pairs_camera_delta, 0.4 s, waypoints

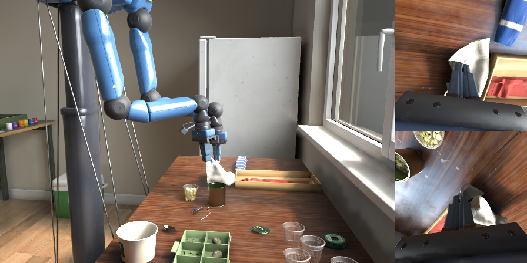R 37 110 1323, 14 98 15, -63 -3 77, 2. L 90 124 1496, 6 99 16, 98 -2 -21, 2. Base. Camera 1215, 0 -99 -17

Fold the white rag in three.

R: position x=-3 y=-47 z=+9 rotation rx=-0.4 ry=-0.6 rz=-2.2 grip=-2 | L: position x=-8 y=-59 z=+13 rotation rx=-0.5 ry=-0.8 rz=-3.3 grip=-2
